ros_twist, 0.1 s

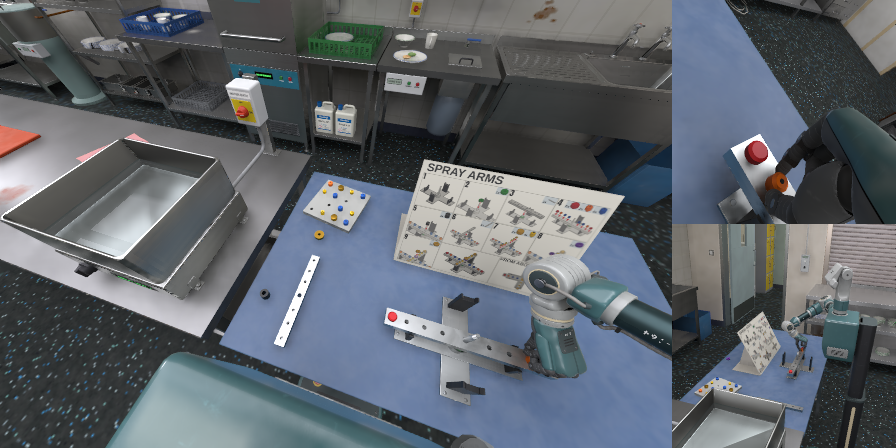R 302 -380 75, -7 -2 -100, -86 -50 7, 6, tips 15 33 124, 15 63 126, 7 45 63, -10 43 56, -22 42 51. Base. Head 18 54. Camera 122 18 648, 56 18 -81, 30 -95 0

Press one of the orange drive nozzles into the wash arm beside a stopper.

twist: {linear: {x: 0.004, y: 0.001, z: 0.004}, angular: {x: 0.00, y: 0.00, z: 0.00}}
gripper: {position: 0.007}
thumb: {thumb_x: -0.001, thumb_y: -0.018, thumb_z: 0.003}
index: {index_x: -0.002, index_y: 0.023, index_z: 0.003}
middle: {middle_x: 0.000, middle_y: 0.000, middle_z: 0.000}
ring: {ring_x: 0.000, ring_y: 0.000, ring_z: 0.000}
little: {little_x: 0.000, little_y: 0.000, little_z: 0.000}
cmd_vel: {linear: {x: 0.000, y: 0.000}, angular: {z: 0.00}}
head: {pan: 0.00, tilt: 0.00}
